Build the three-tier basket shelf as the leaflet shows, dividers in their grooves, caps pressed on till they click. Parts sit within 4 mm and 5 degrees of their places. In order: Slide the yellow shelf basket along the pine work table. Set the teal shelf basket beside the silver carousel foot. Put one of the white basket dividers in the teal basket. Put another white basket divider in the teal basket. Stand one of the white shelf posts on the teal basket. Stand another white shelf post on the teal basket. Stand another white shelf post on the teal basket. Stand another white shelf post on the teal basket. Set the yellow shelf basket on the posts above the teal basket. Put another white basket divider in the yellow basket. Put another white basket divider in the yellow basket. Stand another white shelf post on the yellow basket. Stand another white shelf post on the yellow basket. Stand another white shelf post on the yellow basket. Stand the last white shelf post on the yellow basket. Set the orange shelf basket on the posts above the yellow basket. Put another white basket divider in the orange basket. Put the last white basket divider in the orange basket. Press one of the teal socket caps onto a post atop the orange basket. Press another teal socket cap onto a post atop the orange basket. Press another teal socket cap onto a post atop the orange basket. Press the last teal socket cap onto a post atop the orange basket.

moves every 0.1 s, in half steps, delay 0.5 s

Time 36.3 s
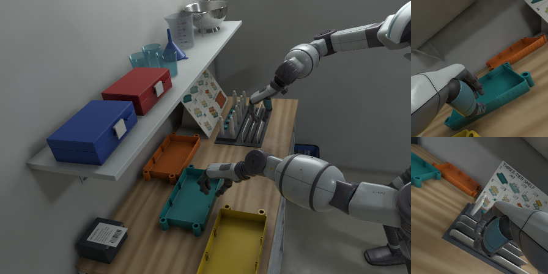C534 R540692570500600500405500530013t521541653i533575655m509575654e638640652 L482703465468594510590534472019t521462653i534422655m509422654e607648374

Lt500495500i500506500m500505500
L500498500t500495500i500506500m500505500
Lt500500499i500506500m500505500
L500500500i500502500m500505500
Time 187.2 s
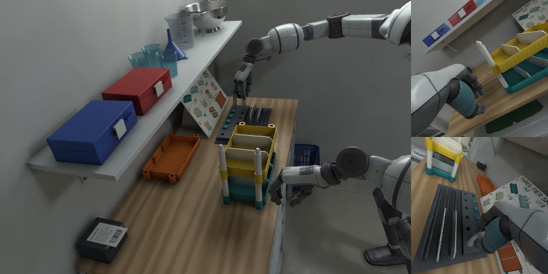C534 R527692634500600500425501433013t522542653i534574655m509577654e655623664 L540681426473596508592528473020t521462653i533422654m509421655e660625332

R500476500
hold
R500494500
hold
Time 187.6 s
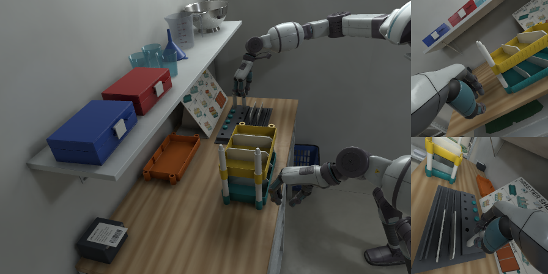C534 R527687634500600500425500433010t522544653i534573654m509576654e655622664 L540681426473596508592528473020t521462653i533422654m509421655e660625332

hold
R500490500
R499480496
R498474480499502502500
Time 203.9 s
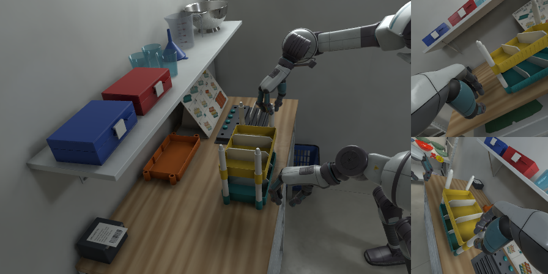C534 R546656526500600500407500463010t521542653i534571654m509574654e614635639 L540681426473596508592528473020t521462653i533422654m509421655e657614331

Le491474501
Le494476500
Le491472501
Le494474500
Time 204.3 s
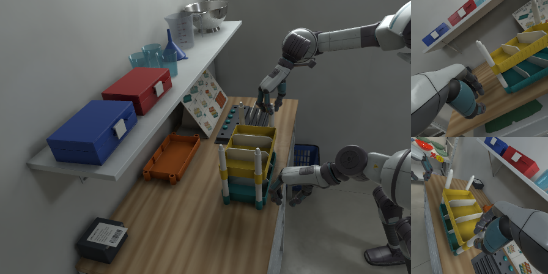C534 R546656526500600500407500463010t521542653i534571654m509574654e614634639 L540681426473596508592528473020t521462653i533422654m509421655e655610331

Le490474503
Le490476503
L500502500
hold
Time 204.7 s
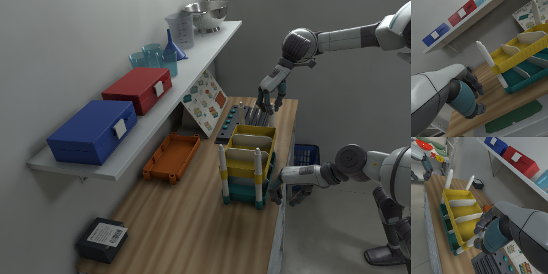C534 R546656526500600500407500463010t521542653i534571654m509574654e614635639 L540681426473596508592528473020t521462653i533422654m509421655e653605331

hold
hold
Rt502519494i498491497m499489495 L497486508
R502502501t501507498i499497499m500496498 L495470520e488486504
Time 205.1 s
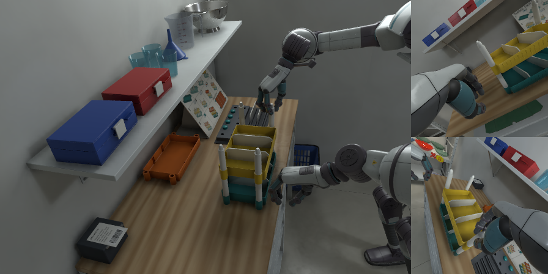C534 R546656526500600500407500463010t521542653i534571654m509574654e614635639 L540681426473596508592528473020t521462653i533422654m509421655e652600332

Rt500499500i500501500m501500500 L493448533e478476509
Rm500501500 L491432545499502502500e470466513
Ri500501500e499494502 L488414555e465464516
R500498500t500499500i500501500m500501500 L485404562e457462521
R498484499t500498500i500503500m500502500 L482398566498500499500e449452525
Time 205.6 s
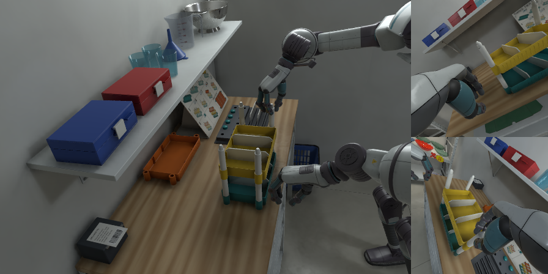C534 R546656526500600500407500463011t521542653i534571654m509575654e614635639 L540678428473596508592528473020t521462653i533422654m509421655e651599332

R500474500t500493500i500509500m500506500 L479402567497502501500e443450531
R499460502t500491500i500512500m500509500 L469416572e435450541
R499446502t500502500i499499500m500498500 L455430576
R497448509500502500500t500504500i499498500m500498500 L439464579499500497500
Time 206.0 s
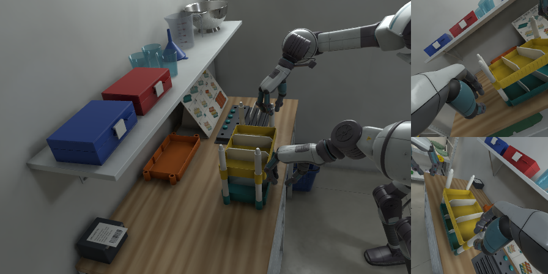C534 R546656526500600500407500463015t521539653i534573654m509577655e614633639 L538662438472596508592529472020t521462653i533422654m509421655e645593335

R494458523500504500500t501513498i499493499m500493498 L428498581e402476570
R488478547500510500500t500501500i500500501m500499500 L419522582499500497500e399484578
R487504569500514500500t500502501i500497501m500496501 L419536582499502497500
R490526590500518500500t500504499i500498499m500498499 L420544580499502496500
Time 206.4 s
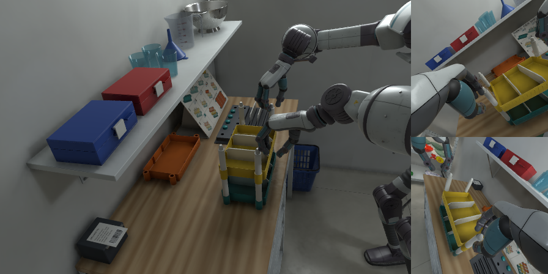C534 R546648526500600500407500463029t521533653i534582654m509583655e612630638 L532644452472596507591529471020t521462653i533422654m509421655e632582343

R493542601500520500500t500499501i500498500m500499500 L422550579499500496500
R497554602500522500500t499500500i500499500m500499500 L421552576e420522585
R499560601500524500500t500507498i500495499m500495499 L421554576501500498500e425520590
R502562600500524500500t500500501i500499500m500499500 L421554576501500498500
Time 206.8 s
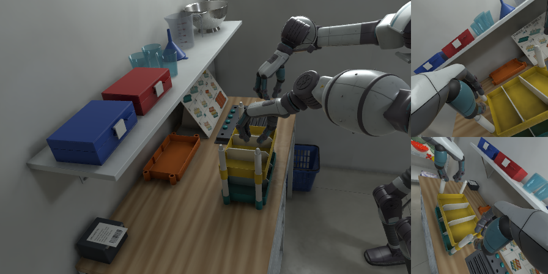C534 R545644534500600500405500468017t522540653i533577655m509578655e616627642 L517647468475597506592526470020t521462653i533422654m509421655e612579358

R502562600500524500500t500498500i500501500 L421556576499500497500
R502562600500524500500t500496501 L422558575499500497500
R502560600499524502500 L422560573e445534599
R502562600500522500500 L424562573501500498500
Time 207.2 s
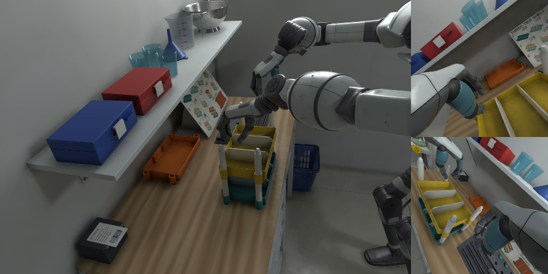C534 R544653554500600500401500483011t521543653i533574654m509574654e632626653 L502657484478597506593522470020t521462653i533422654m509421655e596582376

R502562600500522500500 L424560573501502498500
R502562600500524500500 L424562573501502498500
R502562600500524500500 L422562573498500499500e467552614
R502560600502524501500 L422562573498500499500e470554625
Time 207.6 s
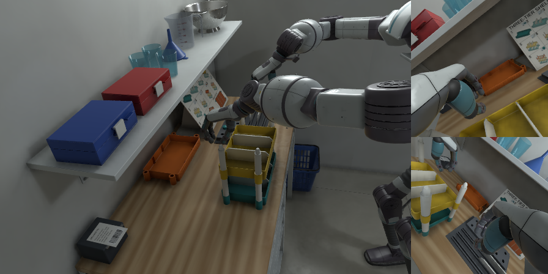C534 R544666574500600500400500499013t521541653i533575654m509575654e648623661 L487668500482598505593519470020t521462653i533422654m509421655e583589396

R500558597502522501500 L422560573501500498500e479558630
R501554589500520500500 L432558563
R501548572500516500500 L442552552500500500500
R502540545499512502500 L462546531
